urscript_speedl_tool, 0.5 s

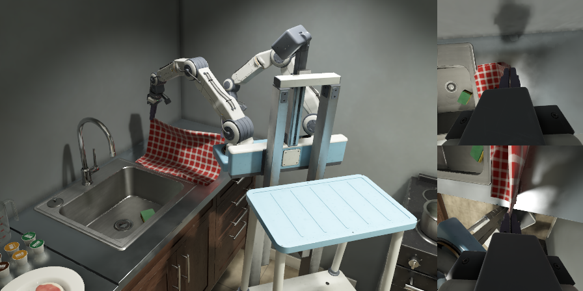R 43 767 1620, -14 96 -26, 44 29 85, 2. L -336 765 1815, -22 95 21, 47 -9 88, 2. Camera 1886, 1 45 89, 100 -3 0

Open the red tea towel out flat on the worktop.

speedl(in_tool([-0.001, 0.196, 0.104, -0.15, 0.00, 0.00]), a=5) # right
rq_move(253) # right
speedl(in_tool([-0.049, 0.154, 0.157, 0.04, 0.07, 0.01]), a=5) # left
rq_move(255) # left
